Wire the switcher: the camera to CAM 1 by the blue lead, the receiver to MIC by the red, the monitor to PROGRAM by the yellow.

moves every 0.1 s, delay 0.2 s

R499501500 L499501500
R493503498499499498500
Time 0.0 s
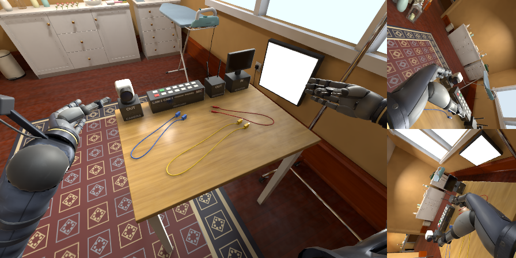C545 R585565350410501543541529586096t515488623i521606624m504606625r487607622l472604602e608619255 L434570339536508593589467468096t515512623i521394624m504394625r487393622l472396602e397617250 E485545

R485507495498497494500
R477510492496495490500
R472511491495493487500
R470512491495492486500
R470514491494492486500
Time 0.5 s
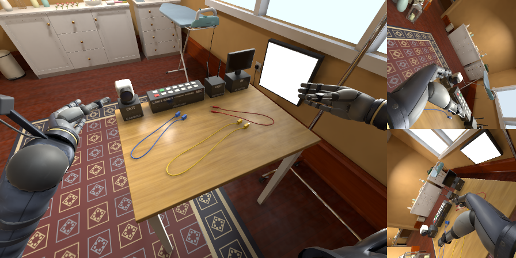C545 R577568348408512537539529587096t515488623i521606624m504606625r487607622l472604602e610618253 L434570339536508593589467468096t515512623i521394624m504394625r487393622l472396602e397616250 E485545

R470514490494492486500
R469514490494492486500
R469514490494492486500
R469515491495492486500
R469515491495492486500
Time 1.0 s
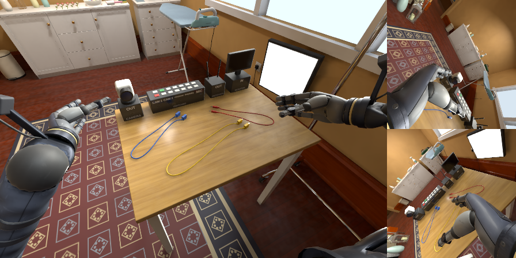C545 R561577342411540521534529590096t515488623i521606624m504606625r487607622l472604602e617609255 L434570339536508593589467468096t515512623i521394624m504394625r487393622l472396602e397616250 E485545

R469516491494492486500
R468516490494493486500
R468517490495493486500
R471516491496494489500
R477514493498497494500e509455517
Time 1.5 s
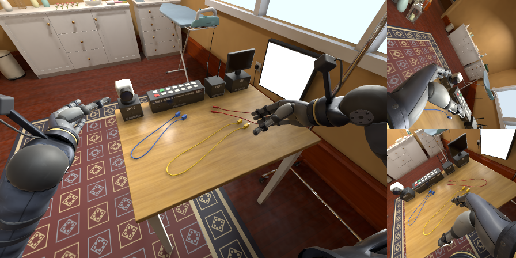C545 R544586336423564503528530591096t515488623i521606624m504606625r487607622l472604602e626593265 L434570339536508593589467468096t515512623i521394624m504394625r487393622l472396602e397616250 E485545

R485510495e505473508
Re503490502
R499502499 L500502500
hold
hold
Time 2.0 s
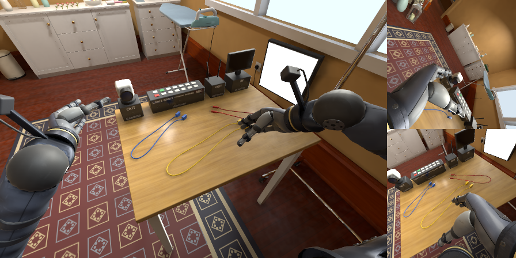C545 R536591333428570498527531591096t515488623i521606624m504606625r487607622l472604602e631575272 L434570339536508593589467468096t515512623i521394624m504394625r487393622l472396602e397616250 E485545

hold
hold
R499502500
hold
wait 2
R500498500e500495501 L499499500e500495503
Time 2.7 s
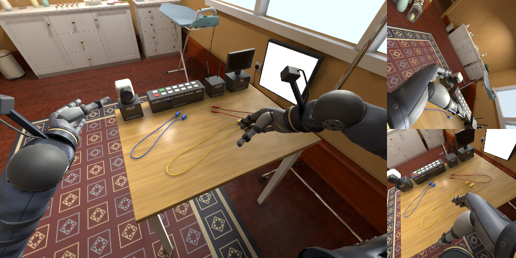C545 R535591333428570498527531591096t515488623i521606624m504606625r487607622l472604602e631575272 L434570339536508593589467468096t515512623i521394624m504394625r487393622l472396602e397616250 E485545

R500492500e500488501 L499492500e500489503
R499484500e500480501 L499484500e500482504
R499478500e501474502 L500478500e501477506
R500476500e501472502 L500476500e501476507
R500478500e501474501 L499478500e500477505
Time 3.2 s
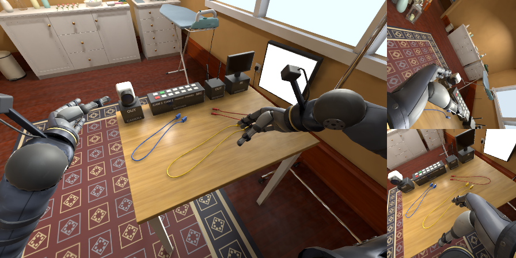C545 R535590333428570498527531591096t515488623i521606624m504606625r487607622l472604602e631576272 L434569339536508593589467468096t515512623i521394624m504394625r487393622l472396602e397617251 E485545

R499481500e500477501 L499481500e500478503
R499482500e500478501 L499482500e500478502
R500482500e500479500 L499483500e500479501
R500486500e500482499 L499487500e499480498
R499494500e500489499 L500494500e499487498
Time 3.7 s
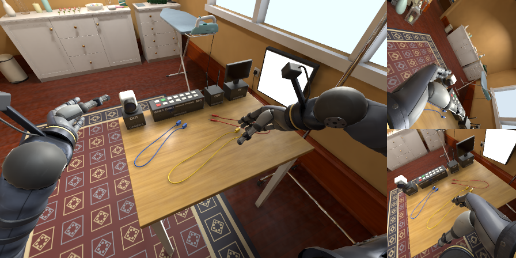C545 R535590333428570498527531591096t515488623i521606624m504606625r487607622l472604602e631575272 L434568339536508593589467468096t515512623i521394624m504394625r487393622l472396602e397617252 E485545

Re501494500
hold
hold
hold
E501500
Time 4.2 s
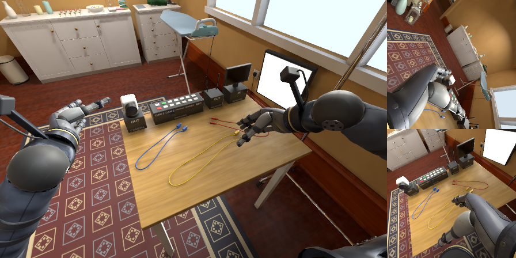C545 R535591333428570498527531591096t515488623i521606624m504606625r487607622l472604602e631574272 L434570339536508593589467468096t515512623i521394624m504394625r487393622l472396602e397616250 E485545

E514504
R500501500 E541512
E571520
E590525
E588525
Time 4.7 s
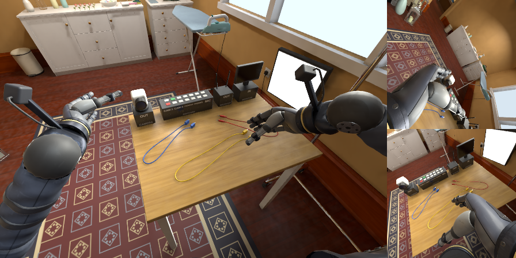C547 R545591329428570505536531588096t515488623i521606624m504606625r487607622l472604602e634574259 L445569345545508589585467460096t515512623i521394624m504394625r487393622l472396602e399616260 E491547

E565519
hold
hold
hold
hold
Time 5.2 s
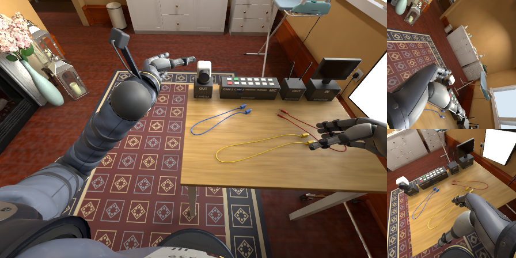C553 R579588307435570530565531570096t515488623i521606624m504606625r487607622l472604602e636572210 L491567359574508567565467432096t515512623i521394624m504394625r487393622l472396602e418614296 E512553

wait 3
B500500497
B500500491
B500500481
B500500471
R501501499 L501501500 B500500462
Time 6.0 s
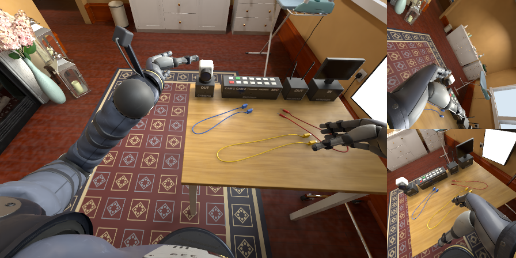C553 R579588307435570531566531569096t515488623i521606624m504606625r487607622l472604602e636572209 L492567359575508566565467431096t515512623i521394624m504394625r487393622l472396602e418614297 E512553

B500500454
B500500447
B500500440
B500500434
L500501500 B500500429
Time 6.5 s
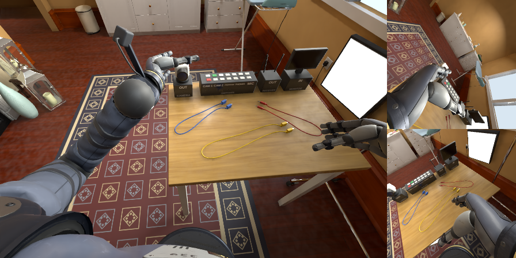C553 R580588306435570531566531569096t515488623i521606624m504606625r487607622l472604602e636572209 L492567359575508566565467431096t515512623i521394624m504394625r487393622l472396602e418614297 E512553

L501501500 B500500426
R500501499 B500500423
B500500421
R500501500 B500500420
B500500420
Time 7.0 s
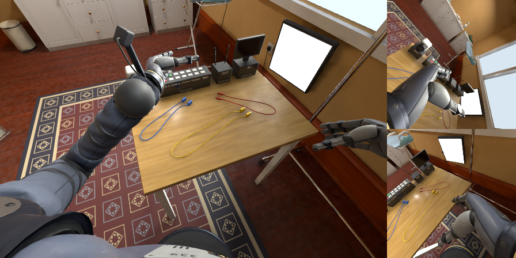C553 R580588306435570531566531569096t515488623i521606624m504606625r487607622l472604602e636573209 L492567359575508566565467431096t515512623i521394624m504394625r487393622l472396602e419614297 E512553

B500500421
B500500424
B500500429
B500500434
B500500439
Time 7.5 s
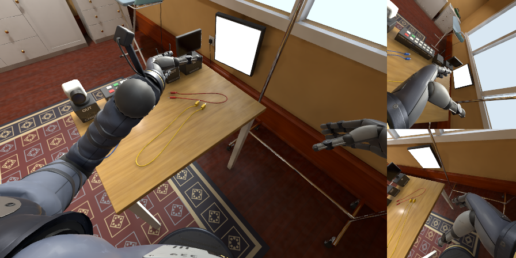C553 R580588306435570531565531569096t515488623i521606624m504606625r487607622l472604602e636573209 L492567359575508566565467431096t515512623i521394624m504394625r487393622l472396602e419614297 E512553

B500500446
R499501500 L499501500 B500500454
B500500462
B501500471
L498502500 B501500481
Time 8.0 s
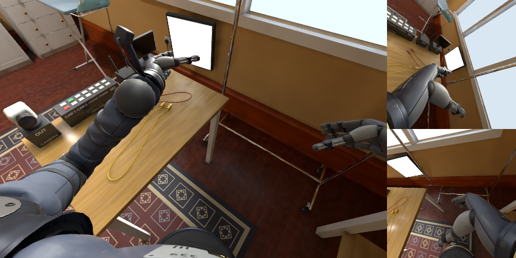C553 R580588306435570531566531569096t515488623i521606624m504606625r487607622l472604602e636573209 L492567359575508566565467431096t515512623i521394624m504394625r487393622l472396602e419614297 E512553

R499502501 L498502501 B500500490
B502500497
R499501500 B508500500
L499501501 B516500501
B525500501
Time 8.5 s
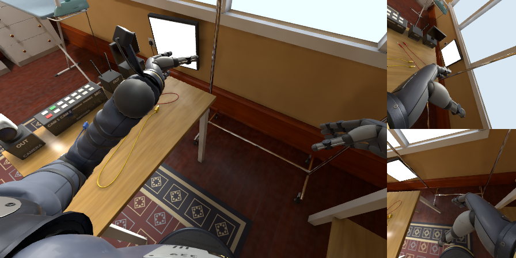C553 R580588307435570531566531569096t515488623i521606624m504606625r487607622l472604602e636572209 L492567359575508566565467431096t515512623i521394624m504394625r487393622l472396602e419614297 E512553

B534500501
B542500500
B548500500
B554500500
B559500500
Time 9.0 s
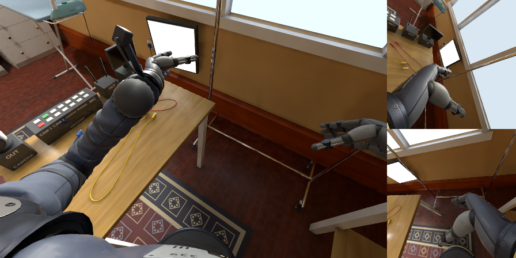C553 R579588307435570531566530569096t515488623i521606624m504606625r487607622l472604602e637572209 L492567359575508566565467431096t515512623i521394624m504394625r487393622l472396602e419614297 E512553

B564500499
B567500500
B568500500
B568500500
B568500500
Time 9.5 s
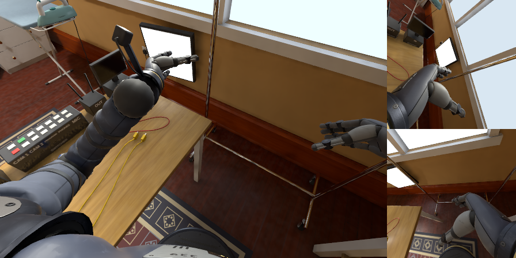C553 R579588307435570531566531569096t515488623i521606624m504606625r487607622l472604602e636572209 L492567359575508566565467431096t515512623i521394624m504394625r487393622l472396602e419614297 E512553

B566500500
B563500500
B558500500
B553500500
B547500500
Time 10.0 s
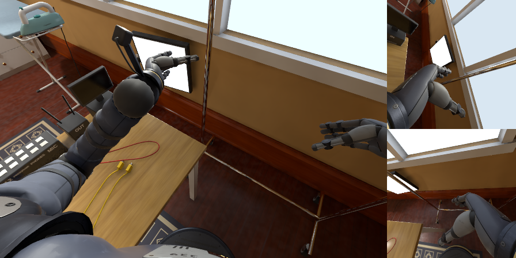C553 R579588307435570531566531569096t515488623i521606624m504606625r487607622l472604602e636572209 L492567359575508566565467431096t515512623i521394624m504394625r487393622l472396602e418613296 E512553

L490499494 B539500501
B531500501
B522500501
R485494498 B513500500
R499499501 B505500500
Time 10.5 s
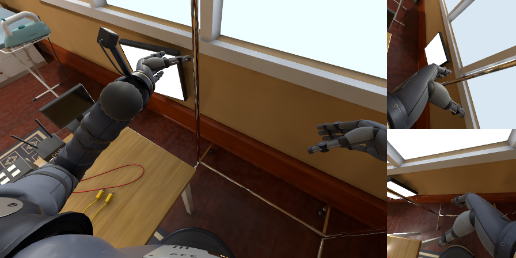C554 R572589303434569530565532569096t515488623i521606624m504606625r487607622l472604602e626567205 L484567356575509566565468431096t515512623i521394624m504394625r487393622l472396602e402613289 E512553

R518504497 B501500505
R523506490 B500500513
R513503488 B499500523
R498499493500499500500 L495500499 B499500533
L483504503 B499500542
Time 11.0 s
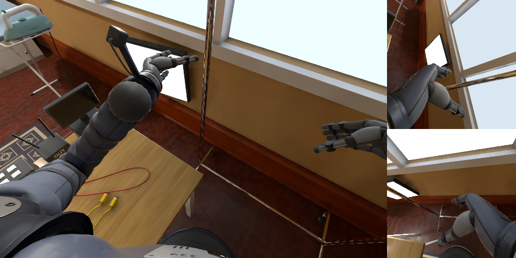C554 R578588303435570531566531569096t515488623i521606624m504606625r487607622l472604602e634573203 L491566354575508566564467431096t515512623i521394624m504394625r487393622l472396602e417612292 E512553

B500500550
R486498502 L484505503 B500500556
R488498505 L487504502 B500500561
R491499505500500499500 B499500564
R493499503 B499500569
